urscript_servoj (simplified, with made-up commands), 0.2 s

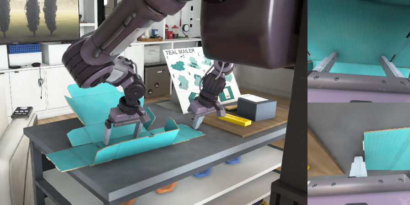R joints 64 56 -109 99 -29 -40 122, 482 -279 15, 45 -10 -89, 10 99 -7, 0. L joints 47 17 -73 71 -50 -49 110, 542 28 17, 35 -3 -93, 8 100 0, 109. Torso joints 829. Base. Camera -389 679 462, 73 -62 -27, -64 -77 2
right: servoj([1.1151, 0.9735, -1.9027, 1.7206, -0.5058, -0.6943, 2.1226])
right: rq_move(255)
left: servoj([0.8188, 0.3030, -1.2776, 1.2400, -0.8745, -0.8491, 1.9188])
left: rq_move(2)
set_torso([0.829])
set_base([0.000, 0.000, 0.0000])

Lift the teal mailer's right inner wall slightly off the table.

right: servoj([1.1143, 0.9575, -1.8898, 1.7268, -0.5230, -0.6914, 2.1364])
left: servoj([0.8151, 0.2967, -1.2844, 1.2238, -0.8700, -0.8408, 1.9116])
left: rq_move(1)
set_torso([0.828])
set_base([0.000, 0.000, 0.0004])
